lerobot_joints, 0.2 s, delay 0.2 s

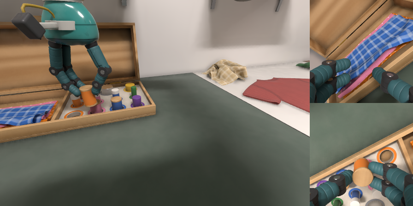R joints 95 35 -62 96 77 -97 20, 483 -12 95, 3 0 -100, 52 85 2, 18, tips 0 -18 145, 12 18 146, -12 17 147. L joints 15 3 8 139 11 -69 39, 485 243 84, 88 -10 -47, -41 -66 -63, 29, tips 0 24 145, 12 -23 147, -12 -23 147. Torso joints 415. Base. Head -24 30. Camera 183 -37 210, 79 -35 -50, -41 -91 0
{"right_j1.pos": 95.1, "right_j2.pos": 35.5, "right_j3.pos": -62.3, "right_j4.pos": 96.0, "right_j5.pos": 77.3, "right_j6.pos": -97.1, "right_j7.pos": 19.8, "right_grip.pos": 14, "right_thumb_x.pos": 0.0, "right_thumb_y.pos": -18.1, "right_thumb_z.pos": 145.5, "right_index_x.pos": 11.5, "right_index_y.pos": 17.7, "right_index_z.pos": 146.3, "right_middle_x.pos": -11.5, "right_middle_y.pos": 16.6, "right_middle_z.pos": 146.8, "left_j1.pos": 14.5, "left_j2.pos": 3.3, "left_j3.pos": 8.2, "left_j4.pos": 139.3, "left_j5.pos": 10.9, "left_j6.pos": -69.2, "left_j7.pos": 39.1, "left_grip.pos": 23, "left_thumb_x.pos": 0.0, "left_thumb_y.pos": 23.7, "left_thumb_z.pos": 145.4, "left_index_x.pos": 11.5, "left_index_y.pos": -22.6, "left_index_z.pos": 146.6, "left_middle_x.pos": -11.5, "left_middle_y.pos": -22.6, "left_middle_z.pos": 146.7, "t1.pos": 415.1, "forward.pos": 0.0, "left.pos": 0.0, "turn_left.pos": 0.0, "pan.pos": -23.9, "tilt.pos": 30.0}

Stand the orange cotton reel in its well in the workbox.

{"right_j1.pos": 97.1, "right_j2.pos": 27.6, "right_j3.pos": -63.6, "right_j4.pos": 85.1, "right_j5.pos": 74.7, "right_j6.pos": -95.5, "right_j7.pos": 21.3, "right_grip.pos": 3, "right_thumb_x.pos": 0.0, "right_thumb_y.pos": -12.1, "right_thumb_z.pos": 143.6, "right_index_x.pos": 11.5, "right_index_y.pos": 13.9, "right_index_z.pos": 144.8, "right_middle_x.pos": -11.5, "right_middle_y.pos": 11.9, "right_middle_z.pos": 145.3, "left_j1.pos": 14.5, "left_j2.pos": 3.4, "left_j3.pos": 8.3, "left_j4.pos": 139.3, "left_j5.pos": 11.0, "left_j6.pos": -69.2, "left_j7.pos": 39.1, "left_grip.pos": 24, "left_thumb_x.pos": 0.0, "left_thumb_y.pos": 23.8, "left_thumb_z.pos": 145.4, "left_index_x.pos": 11.5, "left_index_y.pos": -23.5, "left_index_z.pos": 146.8, "left_middle_x.pos": -11.5, "left_middle_y.pos": -22.9, "left_middle_z.pos": 146.2, "t1.pos": 415.0, "forward.pos": 0.2, "left.pos": -0.1, "turn_left.pos": 0.0, "pan.pos": -23.9, "tilt.pos": 30.0}
